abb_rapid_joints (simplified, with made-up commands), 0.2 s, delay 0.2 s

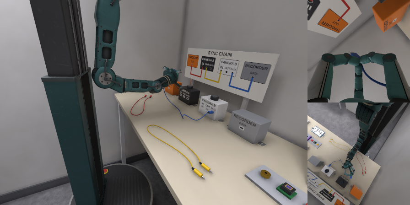R joints -18 -17 98 -23 28 -80, 404 247 209, 37 93 8, -85 37 -37, 3, tips 0 -7 133, 9 5 137, -11 6 137. Torso joints 740. Base. Camera 129 -652 377, 16 91 -38, 99 -16 4
MoveAbsJ [-18.3,-16.9,98.5,-23.3,28.0,-79.8], v10, fine, tool0;
g_MoveTo 3.4;
Set_thumb [0.0,-6.6,133.3];
Set_index [9.0,5.2,136.8];
Set_middle [-11.3,6.5,136.8];
Set_torso [740.2];
Set_base [0.0,0.0,0.0];

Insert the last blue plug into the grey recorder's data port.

MoveAbsJ [-14.0,-17.1,100.1,-6.8,18.8,-71.3], v400, fine, tool0;
g_MoveTo 0.0;
Set_thumb [0.0,-7.0,133.5];
Set_index [1.0,0.2,130.7];
Set_middle [-3.3,1.5,130.8];
